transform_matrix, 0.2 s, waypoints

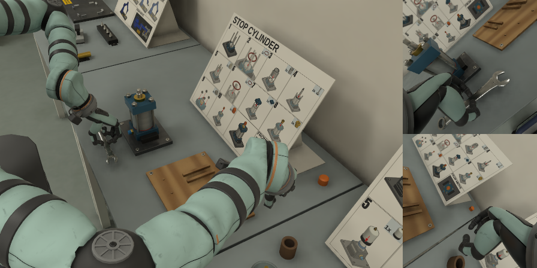R 584 -343 108, 0 0 -100, 94 34 0, 6, tips 15 26 91, 15 53 92, 6 36 62. L 348 82 23, -21 -10 -97, -98 -4 22, 3, tips 15 -27 91, 16 -47 91, 5 -38 53. Camera 221 -711 687, 36 68 -64, 88 -47 0
right matrix: -0.342 0.940 0.001 0.584 0.940 0.342 0.000 -0.343 0.000 0.001 -1.000 0.108; gripper: 0.006; thumb: 0.015 0.026 0.091; index: 0.015 0.053 0.092; middle: 0.006 0.036 0.062
left matrix: 0.057 -0.976 -0.211 0.348 -0.995 -0.037 -0.097 0.082 0.087 0.216 -0.973 0.023; gripper: 0.003; thumb: 0.015 -0.027 0.091; index: 0.016 -0.047 0.091; middle: 0.005 -0.038 0.053

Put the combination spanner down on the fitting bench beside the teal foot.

right matrix: -0.342 0.940 0.001 0.584 0.940 0.342 -0.001 -0.344 -0.001 0.000 -1.000 0.108; thumb: 0.015 0.025 0.090; middle: 0.006 0.036 0.063
left matrix: 0.062 -0.975 -0.211 0.349 -0.995 -0.043 -0.094 0.084 0.083 0.216 -0.973 0.022; gripper: 0.000; thumb: 0.015 -0.033 0.088; index: 0.016 -0.042 0.090
